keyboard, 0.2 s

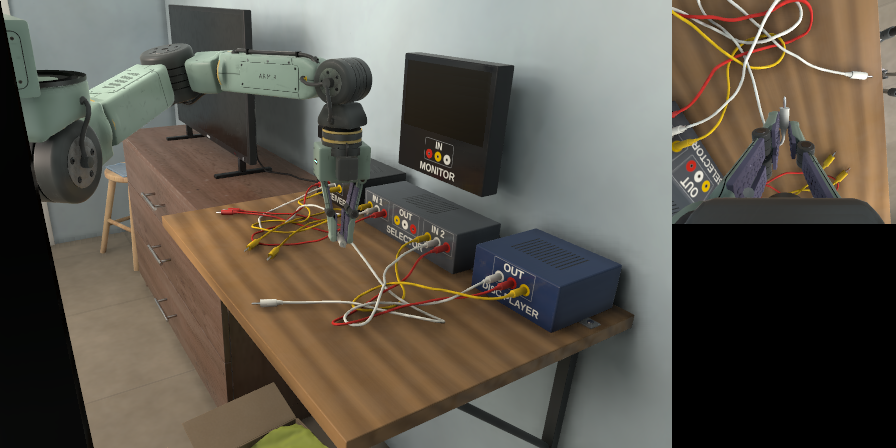R 14 362 851, 0 100 -3, -98 -1 -22, 11. Base. Camera 458, 1 38 92, 100 -2 0

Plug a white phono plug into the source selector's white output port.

> d14 f2 w20 q19 x11
